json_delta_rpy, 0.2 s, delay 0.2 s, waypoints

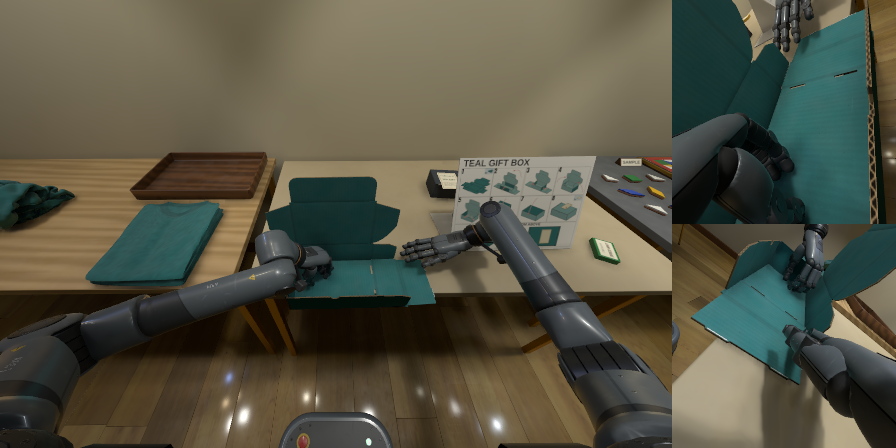R 547 -315 779, 1 12 -99, 10 99 12, 28, tips 58 103 74, 33 142 96, 6 153 102, -22 144 97. L 486 52 800, -2 4 -100, -67 74 4, 29, tips 17 -24 124, 25 -68 124, 6 -70 125, -15 -70 121. Base. Head 0 45. Camera 128 0 1380, 71 0 -71, 0 -100 0

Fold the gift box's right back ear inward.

{"right": {"position": {"x": 40.1, "y": 50.0, "z": -10.0}, "rotation": {"roll": -2.5, "pitch": 0.0, "yaw": -2.0}, "grip": 0.28, "thumb": {"thumb_x": 0.0, "thumb_y": 0.5, "thumb_z": 0.2}, "index": {"index_x": 0.1, "index_y": 0.0, "index_z": 0.0}, "middle": {"middle_x": 0.0, "middle_y": 0.0, "middle_z": -0.1}, "ring": {"ring_x": -0.1, "ring_y": 0.3, "ring_z": -0.2}}, "left": {"position": {"x": -1.2, "y": 3.5, "z": -12.3}, "rotation": {"roll": 1.0, "pitch": 1.0, "yaw": 0.3}, "grip": 0.36, "thumb": {"thumb_x": 0.1, "thumb_y": 0.0, "thumb_z": 0.0}, "index": {"index_x": 1.0, "index_y": -11.0, "index_z": 2.0}, "middle": {"middle_x": 0.0, "middle_y": -1.2, "middle_z": 0.5}, "ring": {"ring_x": -0.2, "ring_y": 0.1, "ring_z": 0.1}}, "base": {"forward": 0.1, "left": 0.0, "turn_left": -0.1}}
